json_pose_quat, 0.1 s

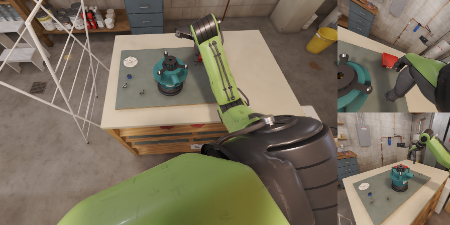R 535 -364 232, 2 -4 -100, 70 -72 4, 76, tips 15 2 124, 24 92 126, 6 92 125, -10 40 66. Base. Head -24 63. Camera 108 -26 695, 41 -18 -89, -40 -92 0
{"arm": {"position": [0.535, -0.364, 0.232], "rotation": [0.021, 0.927, 0.375, 0.005], "gripper": 0.076, "thumb": [0.015, 0.002, 0.124], "index": [0.024, 0.092, 0.126], "middle": [0.006, 0.092, 0.125], "ring": [-0.010, 0.040, 0.066]}, "base": [0.000, 0.000, 0.000], "head": [-0.414, 1.101]}

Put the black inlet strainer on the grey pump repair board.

{"arm": {"position": [0.551, -0.324, 0.236], "rotation": [0.015, 0.893, 0.451, 0.007], "middle": [0.006, 0.093, 0.125], "ring": [-0.010, 0.040, 0.065]}}
